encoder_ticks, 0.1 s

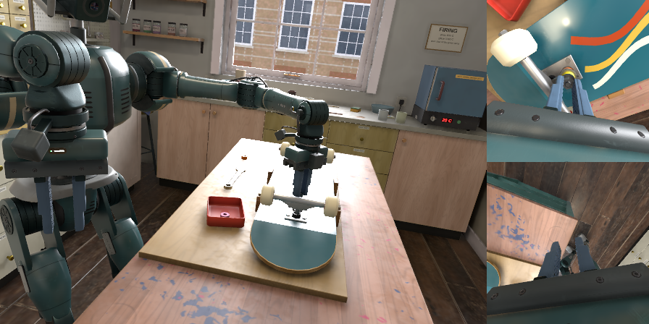R joints 125 46 -125 80 -65 87 -122, 519 -327 238, 0 0 -100, -53 -85 0, 26. L joints 89 36 -87 65 -92 92 11, 584 267 127, 0 1 -100, 31 95 1, 16. Torso joints 417. Base. Camera 946 -550 492, -53 78 -32, 81 58 10
3473,2571,626,2956,1306,3039,659,26,3056,2455,1059,2789,997,3095,2177,16,417,0,0,2048

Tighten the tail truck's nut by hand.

3473,2571,626,2956,1306,3039,659,26,3056,2454,1061,2785,999,3095,1862,0,417,0,0,2048
